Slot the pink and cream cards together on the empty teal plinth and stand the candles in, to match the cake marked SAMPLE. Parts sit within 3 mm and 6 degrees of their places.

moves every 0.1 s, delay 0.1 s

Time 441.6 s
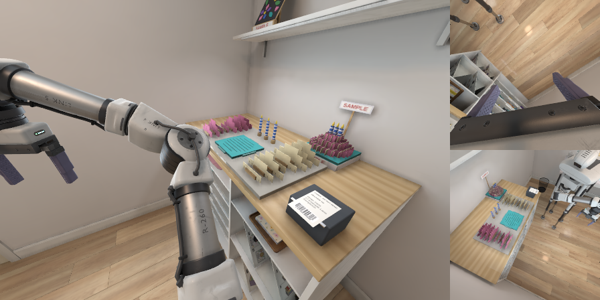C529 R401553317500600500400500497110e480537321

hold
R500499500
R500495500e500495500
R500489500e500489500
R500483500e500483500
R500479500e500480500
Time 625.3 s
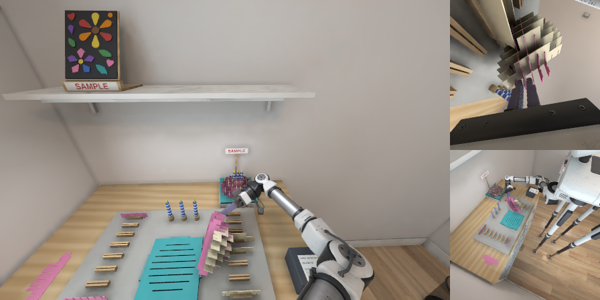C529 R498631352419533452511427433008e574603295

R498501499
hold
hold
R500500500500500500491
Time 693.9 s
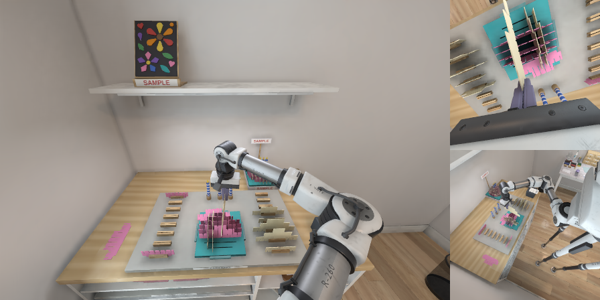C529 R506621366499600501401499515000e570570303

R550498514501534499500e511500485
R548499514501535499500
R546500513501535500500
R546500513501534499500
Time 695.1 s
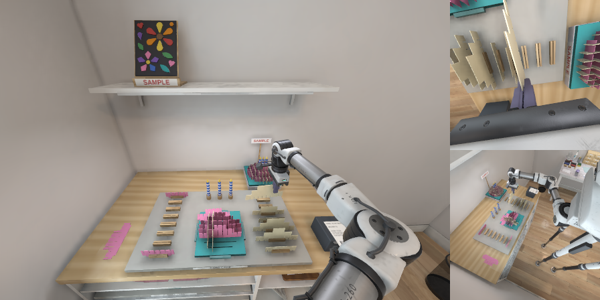C529 R565629383504600500493500600000e577573294

R506528502500502500500
R502518501
R500508500
R499503500
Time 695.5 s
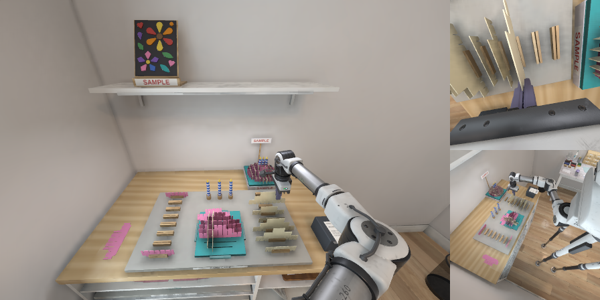C529 R569641384504600500498500600000e577579294

hold
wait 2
R499501500
R498503500
R498503500500499501500
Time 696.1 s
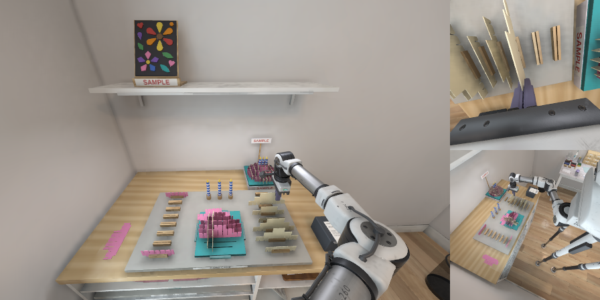C529 R568642384504600500498500600000e577579294

R499503500
R500502500
R500502500
R500503500
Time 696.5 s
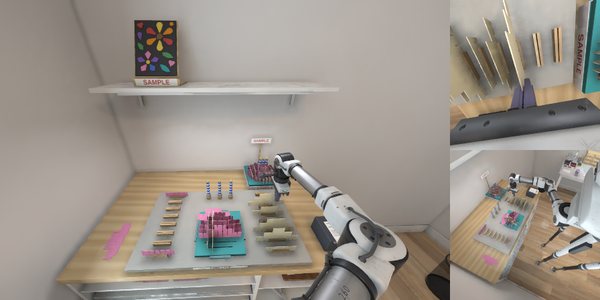C529 R568643384503600500497500600000e578580294

R500503500
hold
hold
hold
R501502500
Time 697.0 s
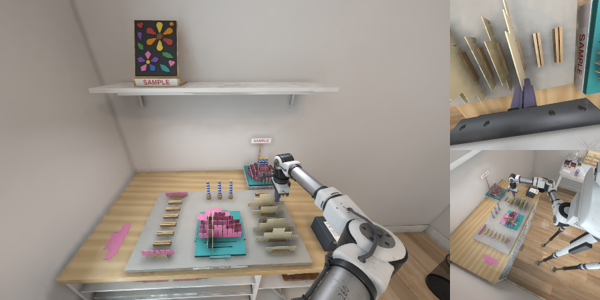C529 R568644384503600500497500600000e578581294

R501504500500500501500
R501506500500500502500
R500506500500500503500
R500506500
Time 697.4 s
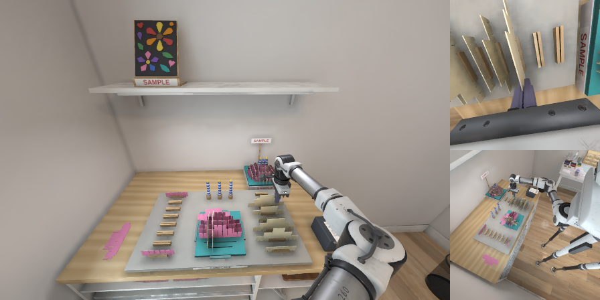C529 R568646384501600500497500600000e578582294

R500505500
R500504500
hold
hold
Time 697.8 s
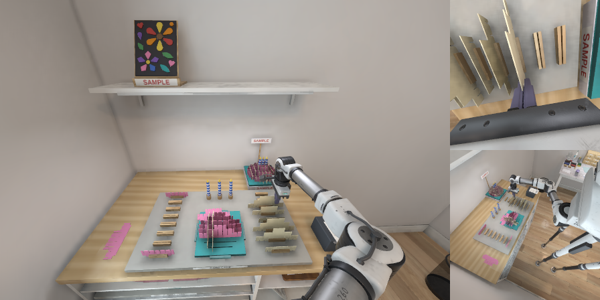C529 R568647384500600500497500600000e578583294

R500500500500500500512
hold
hold
hold
hold
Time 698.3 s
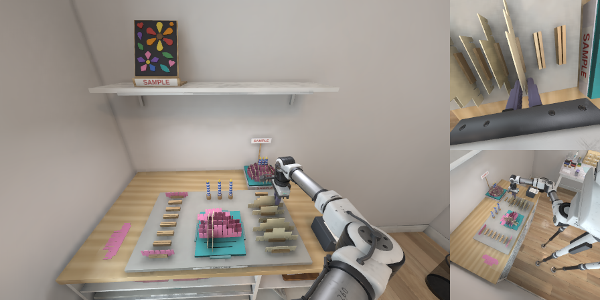C529 R568647384500600500497500600012e578583294

R500495500
R500489500
R501478500
R500468499
R495465498500499500500
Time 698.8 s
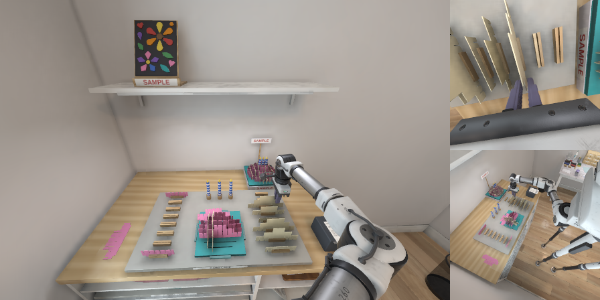C529 R568643384500600500497500600012e578581294

R487469496500496500500
R473476493500489500500
R460483489500482500500
R452489487500475499500
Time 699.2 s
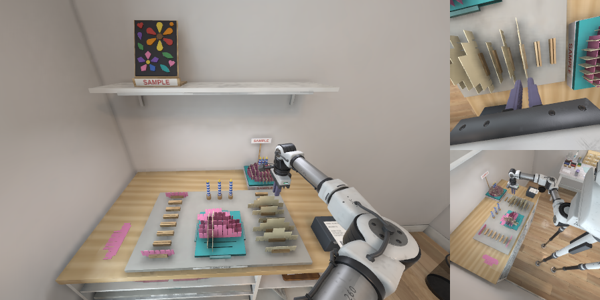C529 R563630382500600501490499599012e578574293

R449493486500471500500e498498503
R448496486500468500500e497501505
R449498486500466500500e496503507
R449499486500465500500
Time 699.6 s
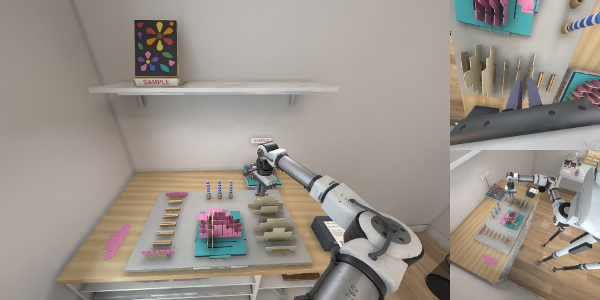C529 R542626377501600501452499588012e578572293

R450500486499464500500
R450500486499465500500
R449501487500465501500
R448502486500467501500
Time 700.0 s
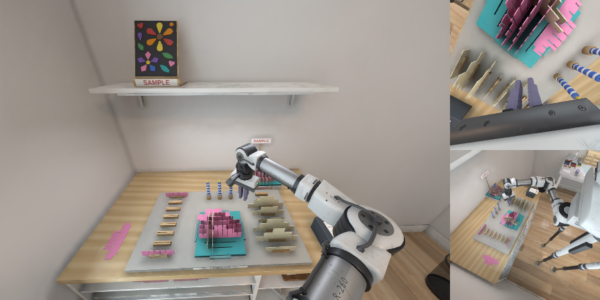C529 R521626371501600501415500553012e574573298

R448503486500469500500
R451504487500474500500
R456507488500479500500
R468514491499487501500
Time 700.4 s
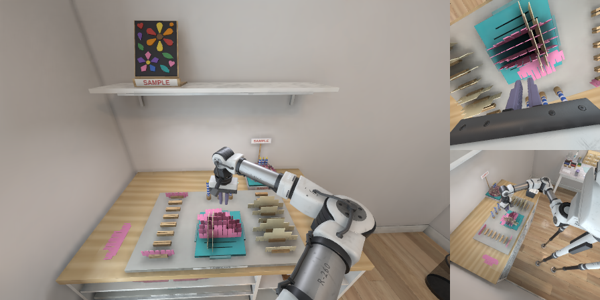C529 R500628366500600502401500511012e568574306

R482521495499493501500
R493521498
R498516500
R500510500
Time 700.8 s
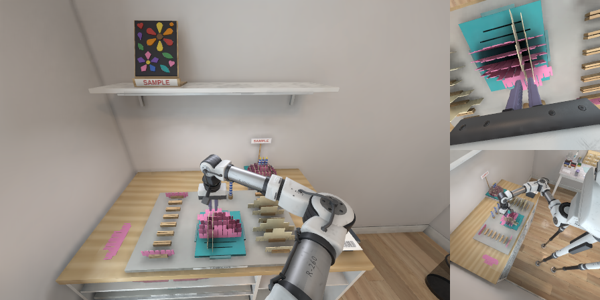C529 R490635363499600501400499497012e564577310

hold
hold
hold
R500500500
R500503500
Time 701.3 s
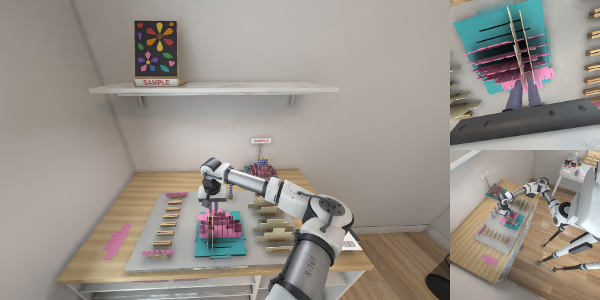C529 R490637363499600501400499498012e564579311

R500505500
R500506500
R500506500
R500506500
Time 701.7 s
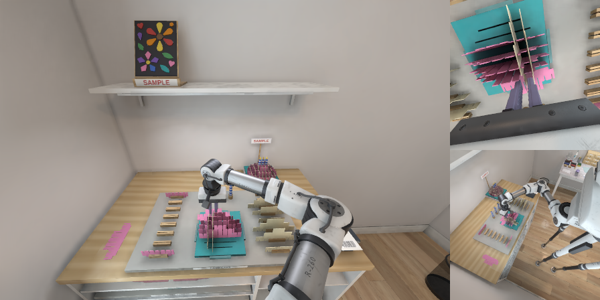C529 R490639363499600501400499498012e564579311

R500506500
R500506500
R500506500
R500506500
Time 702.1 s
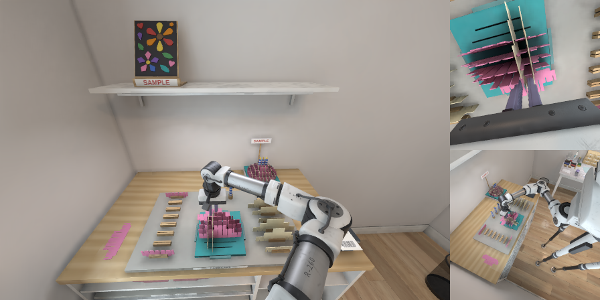C529 R490642363499600501400499498012e564581311

R500506500
R500505500
hold
hold
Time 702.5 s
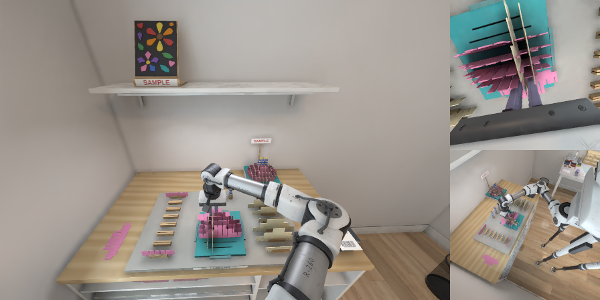C529 R490644363499600501400499498012e564582311

hold
R500500500500500499488
hold
hold
hold
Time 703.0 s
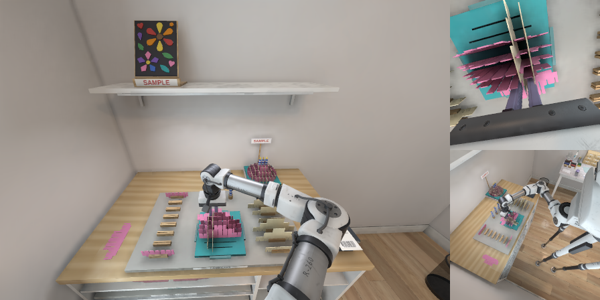C529 R490644363500600501400500498008e564582311

hold
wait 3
R500498500
R500496500
R500493500
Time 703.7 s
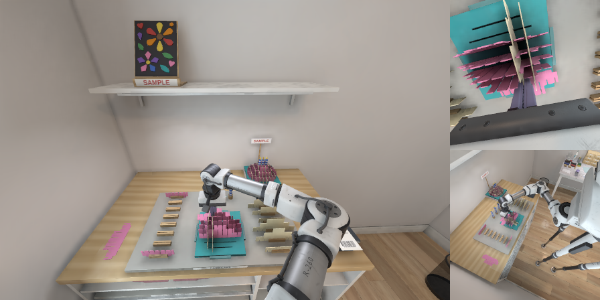C529 R490644363500600501400500498000e564581311

R500491500
R500489500
R500487500
R500486500
